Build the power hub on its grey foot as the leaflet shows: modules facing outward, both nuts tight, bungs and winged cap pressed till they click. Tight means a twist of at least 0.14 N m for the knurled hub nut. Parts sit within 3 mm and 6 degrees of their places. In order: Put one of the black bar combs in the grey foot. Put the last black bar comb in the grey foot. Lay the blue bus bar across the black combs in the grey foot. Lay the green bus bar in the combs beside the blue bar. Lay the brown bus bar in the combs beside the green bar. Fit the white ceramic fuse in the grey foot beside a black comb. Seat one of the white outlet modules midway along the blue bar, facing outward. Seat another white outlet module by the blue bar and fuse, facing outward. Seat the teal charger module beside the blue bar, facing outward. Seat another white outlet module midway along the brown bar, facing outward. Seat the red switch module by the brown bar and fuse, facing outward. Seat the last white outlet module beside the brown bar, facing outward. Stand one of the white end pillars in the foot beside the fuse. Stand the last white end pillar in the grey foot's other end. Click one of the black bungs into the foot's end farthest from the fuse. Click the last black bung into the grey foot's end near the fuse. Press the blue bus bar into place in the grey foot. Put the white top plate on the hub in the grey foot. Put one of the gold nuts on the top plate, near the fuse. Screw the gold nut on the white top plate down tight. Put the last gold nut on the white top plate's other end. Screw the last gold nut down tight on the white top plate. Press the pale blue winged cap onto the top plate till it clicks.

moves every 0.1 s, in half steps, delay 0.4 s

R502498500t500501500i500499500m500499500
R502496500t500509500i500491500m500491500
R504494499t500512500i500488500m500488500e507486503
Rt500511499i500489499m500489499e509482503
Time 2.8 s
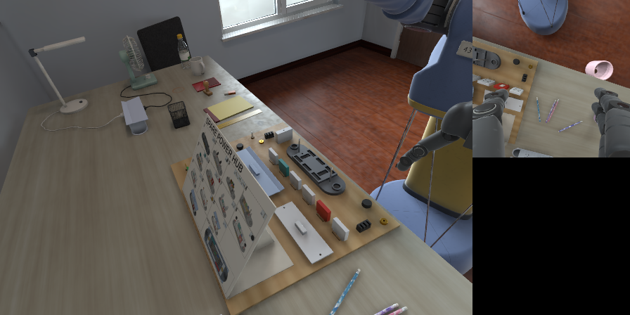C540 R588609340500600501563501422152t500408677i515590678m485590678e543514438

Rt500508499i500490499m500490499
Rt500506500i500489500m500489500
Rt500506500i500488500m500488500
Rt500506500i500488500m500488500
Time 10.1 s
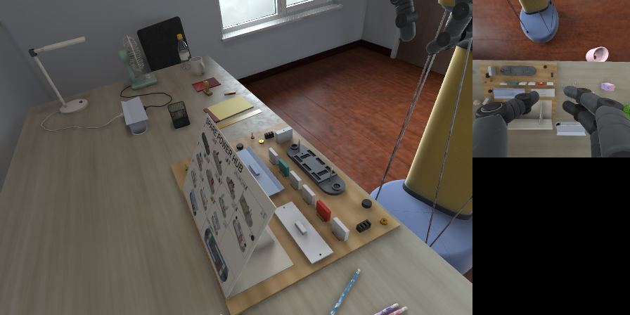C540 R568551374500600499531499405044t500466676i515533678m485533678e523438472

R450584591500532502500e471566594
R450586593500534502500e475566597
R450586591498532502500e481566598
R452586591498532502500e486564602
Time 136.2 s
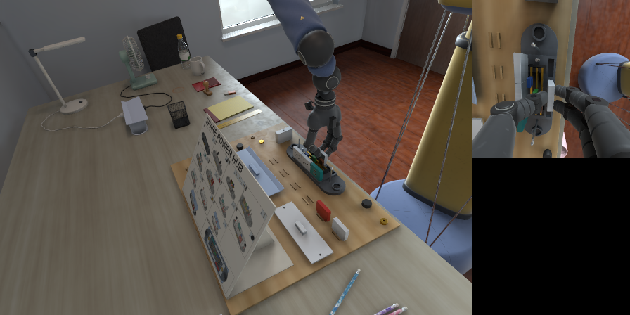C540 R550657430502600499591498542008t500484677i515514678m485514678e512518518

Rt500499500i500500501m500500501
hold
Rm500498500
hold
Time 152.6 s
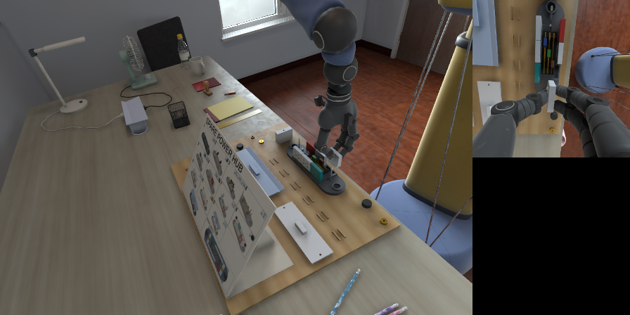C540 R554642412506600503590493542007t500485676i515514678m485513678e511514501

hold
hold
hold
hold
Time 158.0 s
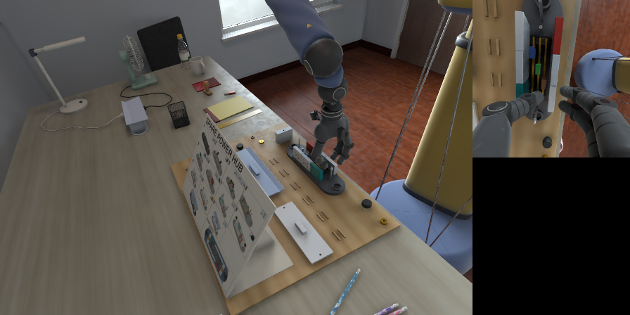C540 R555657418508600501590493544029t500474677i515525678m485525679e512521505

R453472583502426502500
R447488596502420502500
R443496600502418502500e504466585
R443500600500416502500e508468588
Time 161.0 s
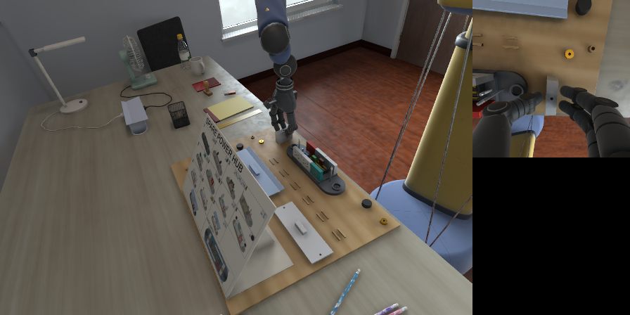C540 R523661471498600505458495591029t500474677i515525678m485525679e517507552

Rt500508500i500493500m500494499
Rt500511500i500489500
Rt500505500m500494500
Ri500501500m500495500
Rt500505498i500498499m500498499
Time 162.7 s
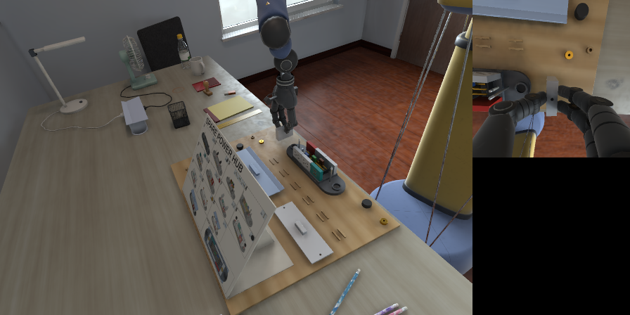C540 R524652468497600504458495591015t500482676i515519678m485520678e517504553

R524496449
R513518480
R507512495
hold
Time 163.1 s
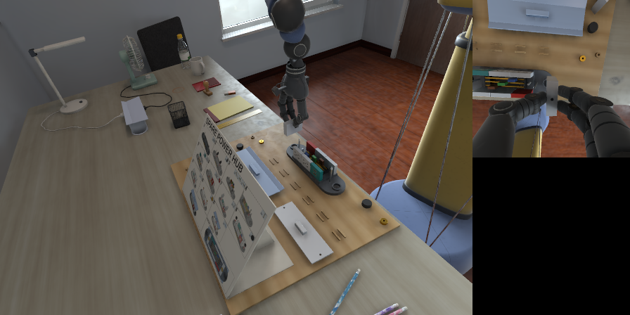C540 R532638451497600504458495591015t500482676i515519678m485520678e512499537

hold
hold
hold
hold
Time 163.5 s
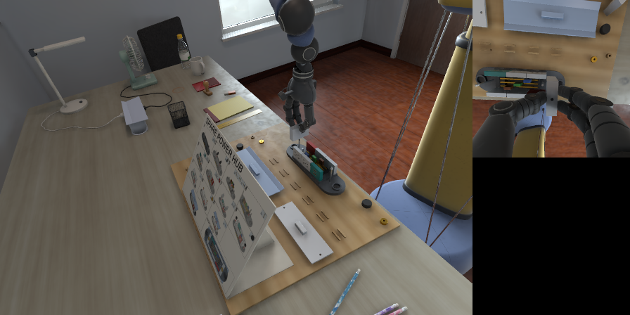C540 R534640447497600505458495591015t500482676i515519678m485520678e512501534

hold
R502504500500502502500
R504510499502504502500
R504514499502504502500
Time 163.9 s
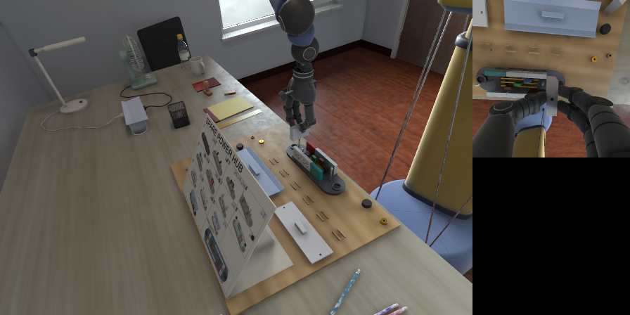C540 R534640446497600505458495591015t500482676i515519678m485520678e512501533

R504512499
R504514499
R504514499
R502508500
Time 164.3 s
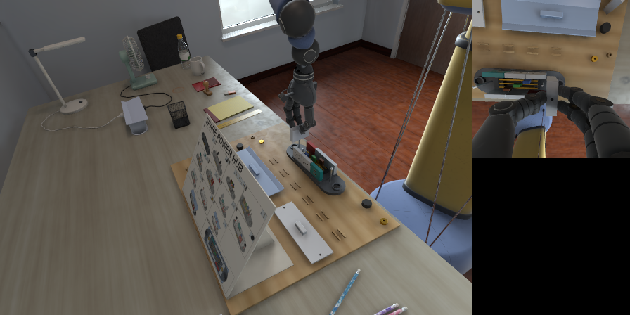C540 R534642446497600506460493591015t500482676i515519678m485520678e512502532

hold
hold
hold
hold
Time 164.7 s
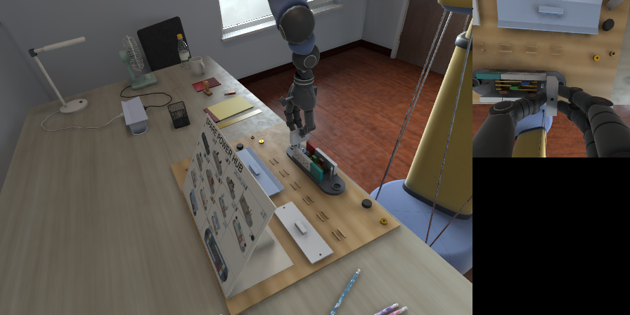C540 R534645446497600506460493591015t500482676i515519678m485520678e512504531

R504512499
R504528499
R502538500e501520492
R502534500e501518494
R502526502e502514498
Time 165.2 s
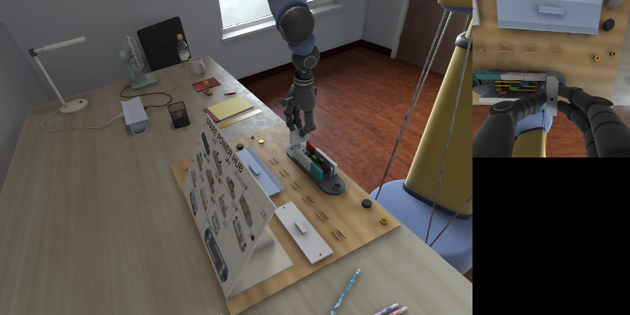C540 R534646446497600506460493591015t500482676i515519678m485520678e512505531

R502520502
R502516502
R504514501
R502508500
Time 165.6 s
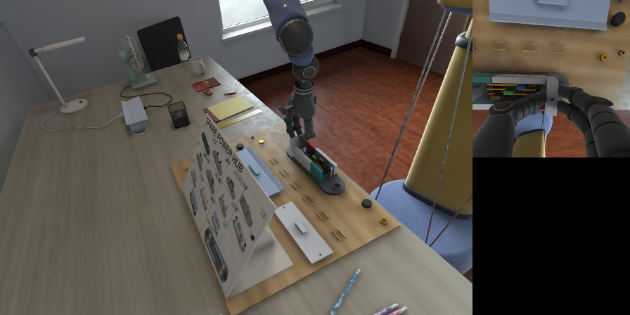C540 R534654446497600506460493591015t500482676i515519678m485520678e512509529

hold
hold
hold
hold
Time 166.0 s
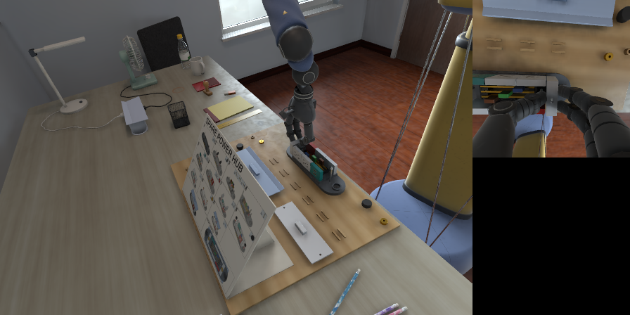C540 R534657446497600506460493591015t500482676i515519678m485520678e512510528

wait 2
Rt500507497i500494498m500495498
Rt500501500i500499500m500499500
Rt500499500i500501500m500502500
Rt500498500i500503500m500503500
Rt500497500i500504500m500504500
Rt500493500i500505500m500505500
Rt500493500i500503500m500502500
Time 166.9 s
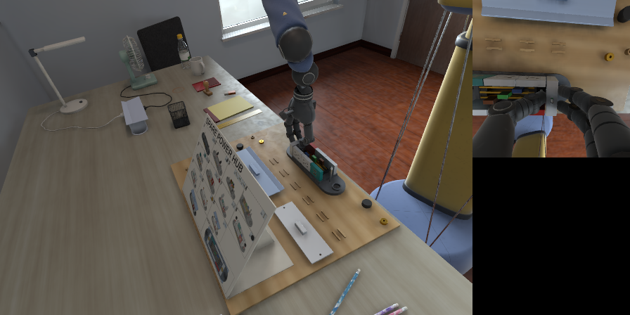C540 R534657446497600506460494591017t500481677i515520678m485521678e512510528

Rt500493500
Rt500498500
Rt500501500
R504486499
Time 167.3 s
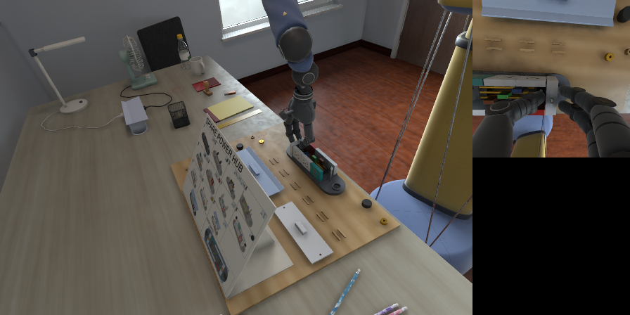C540 R534657447497600506460493591028t500474677i515525678m485525678e512510528

R502468500
R484456503500504500500
R453458510500512500500
R420470517500520500500
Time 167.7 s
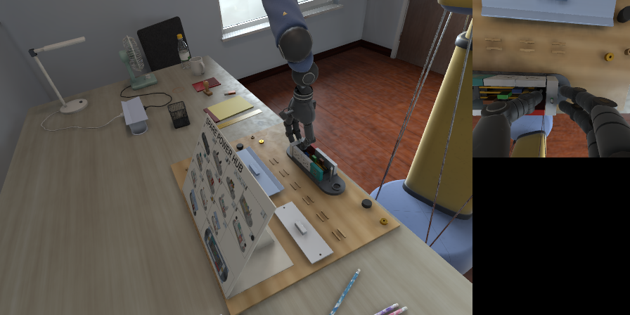C540 R534657447497600506460493591030t500473677i515525678m485525678e512510528

R394484519500528500500e503480534
R380492523500532500500
R376494524500532500500
R378494524500532500500
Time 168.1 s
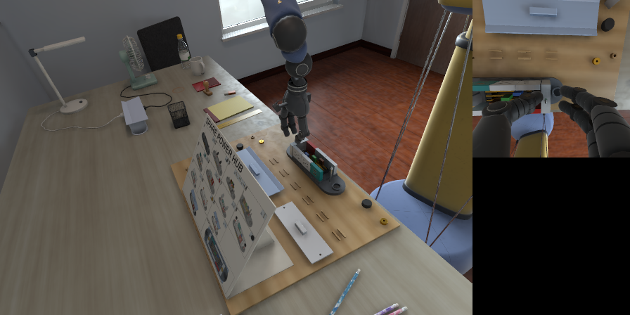C540 R525649448497600506467494594029t500473677i515525678m485525678e512505534

R376492524500534500500
R378492524500534500500
R378494524500532502500e498502486
R382498523498530502500e494504475
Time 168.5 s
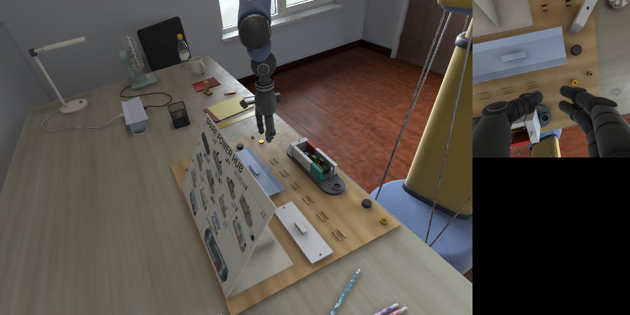C540 R499649453499600506490494599029t500473677i515525678m485525678e513503538

R384502523500530502500
R408512517500524502500
R449528508500514502500
R483530505
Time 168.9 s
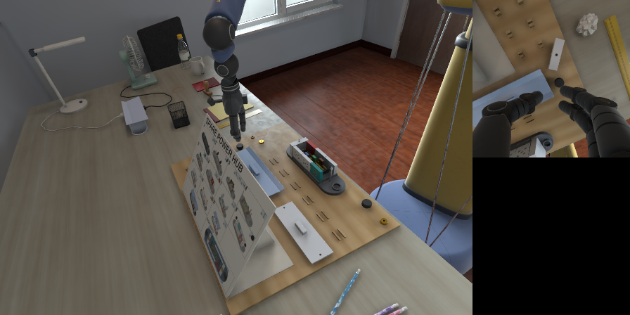C540 R473648458502600506513494599029t500473677i515525678m485525678e512503536

hold
hold
hold
R504498499500500502500
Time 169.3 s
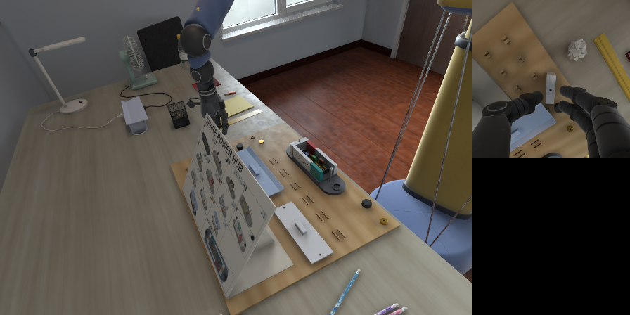C540 R460654461503600506525494597029t500473677i515525678m485525678e512507531

hold
hold
hold
hold
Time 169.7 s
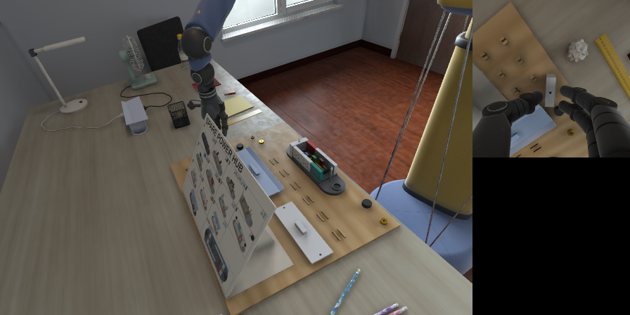C540 R460654461502600506525494597029t500473677i515525678m485525678e512507531

hold
hold
R504494499
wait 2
R502496500
hold
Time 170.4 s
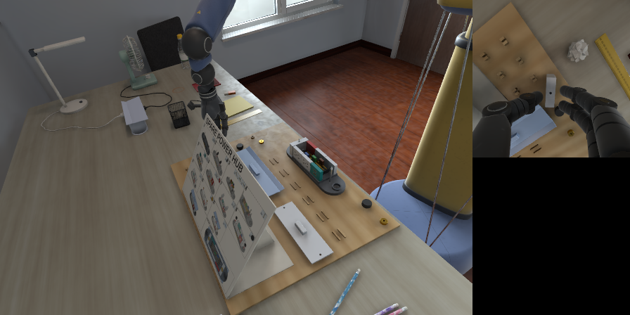C540 R460654461501600506525494597029t500473677i515525678m485525678e512507531

R502498500
R502510500
R502524500
R502530500500502500500
R502526500
R502514502
hold
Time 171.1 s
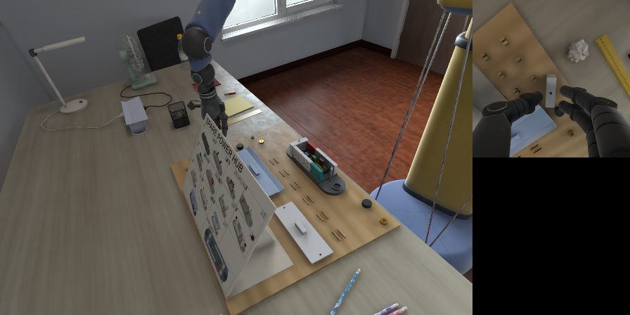C540 R460656461502600506525494597029t500473677i515525678m485525678e512509530

hold
hold
hold
Rt500505500i500495500m500496500
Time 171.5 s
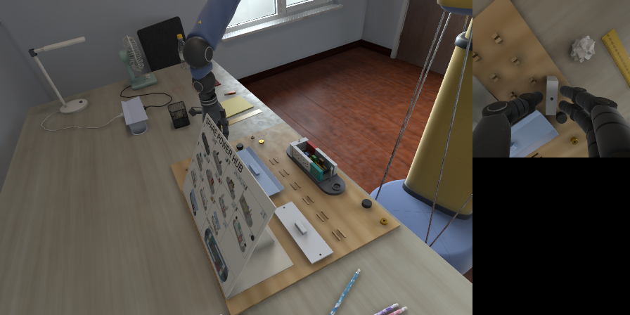C540 R459661461502600506526494596029t500473677i515525678m485525678e512512528

Rt500511500i500494500m500489500
Rt500506500i500494500
Rt500506500i500494500m500495500
Rt500504499i500497499m500498499
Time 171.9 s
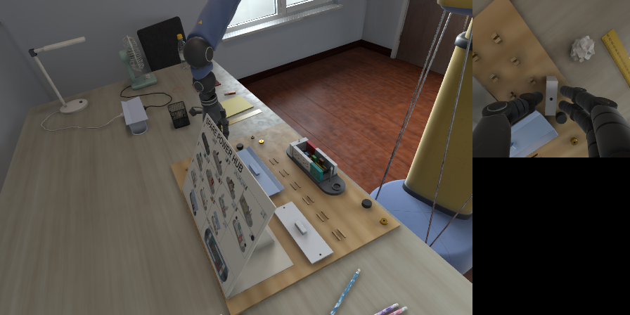C540 R459661461502600506526494596027t500474677i515524678m485524678e512511528

Rt500510496i500494497m500494497
Rt500515494i500490496m500489496
Rt500516493i500489496m500488495
R504494499i500488496
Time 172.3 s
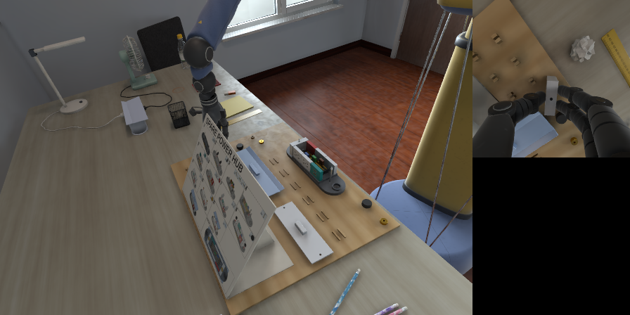C540 R459661461502600506526494596017t500480678i515519679m485519679e512511528

R504486499m500487496
R506474497500504500500
R522456488500516500500
R545442477500534500500
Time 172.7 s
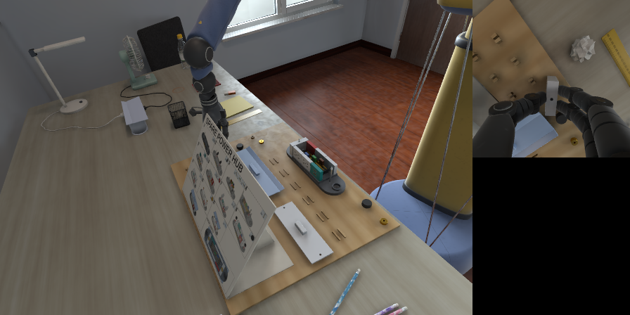C540 R460661461502600506526494596015t500482677i515519678m485518678e512511528

R571446460500554500500
R591456447500570500500
R602470441500578500500
R602476439500578498500
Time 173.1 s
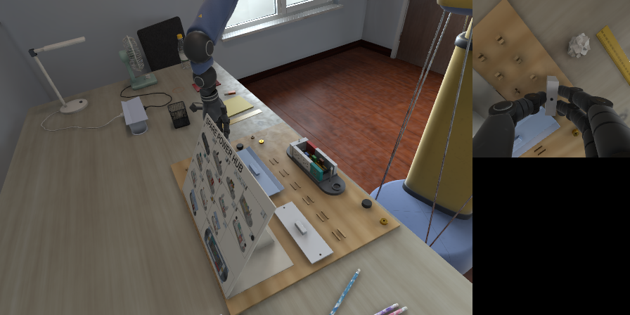C540 R464653458502600505537494593015t500482677i515519678m485518678e512508532

R602480441500578498500
R600480441500576498500
R600480443500576498500
R602478441500576498500
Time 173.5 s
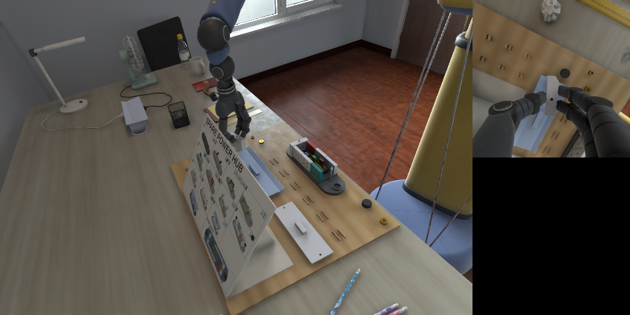C540 R483647447504600503578495562015t500482677i515519678m485518679e513510535

R602480441500576498500
R600480443500576498500e499520472
R598480444500574498500e499518470
R596480444500572498500e499520466
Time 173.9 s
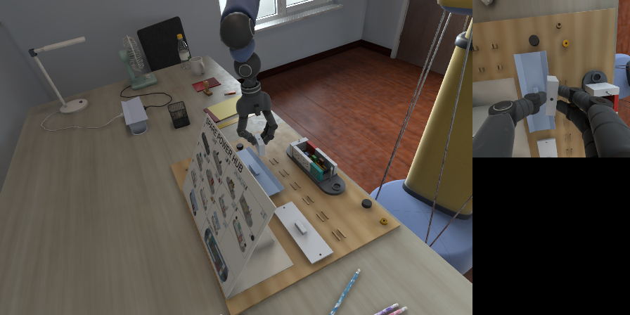C540 R503643435505600501599495512015t500482677i515519678m485518679e513515533

R597482446500572498500e500526464
R597480446500574498500e501528457
R598480444500574498500e502528449
R602486441500572498500e502528439
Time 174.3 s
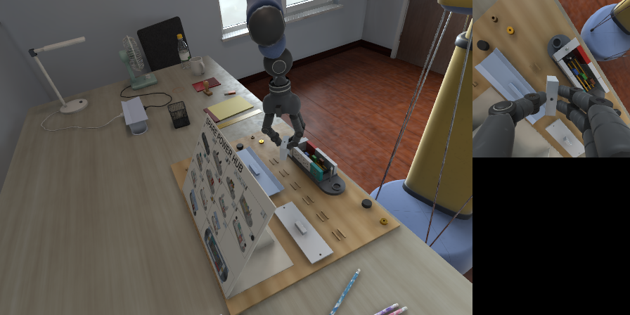C540 R523639423505600498591495459015t500482677i515519678m485518679e513519527

R592496445500562498500e502522437
R565516463500540500500e500508449
R536528482500520500500e499498468
R513518494e498496490
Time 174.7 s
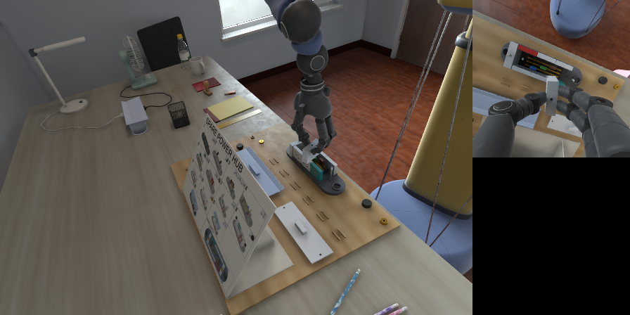C540 R543636411504600496558494419015t500482677i515519678m485518679e513524515

R504504499
hold
hold
hold
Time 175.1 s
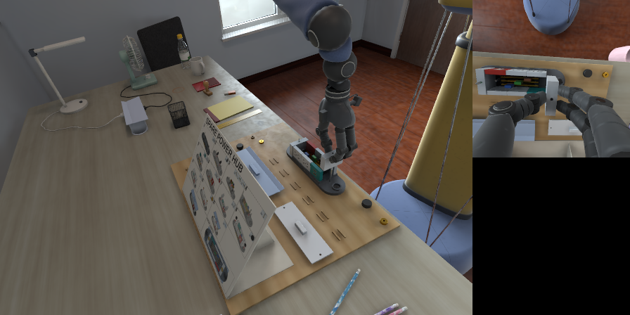C540 R552640406503600495541495409015t500482677i515519678m485518679e513525507

hold
hold
hold
hold
hold
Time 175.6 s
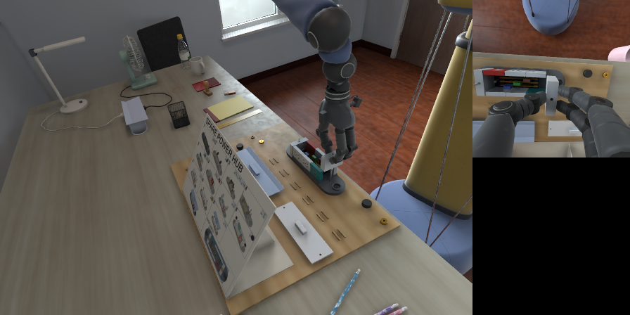C540 R552640406503600495542494409015t500482677i515519678m485518679e513525507

hold
R502498500
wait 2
R505502503496496501500
R507508505494492501500
R505510507
R504510501i500489496m500487494
R502514500
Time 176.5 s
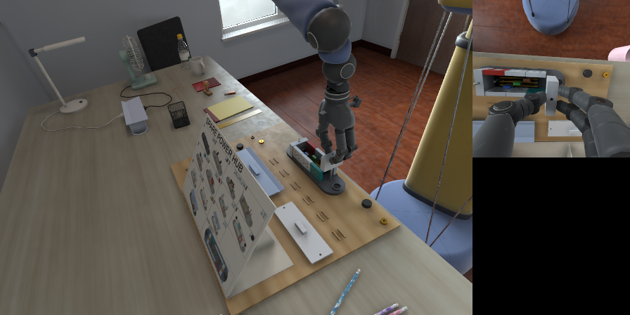C540 R552640406503600494542494410015t500482677i515519678m485518679e513525508

R504516499
R502510500
hold
R502504502
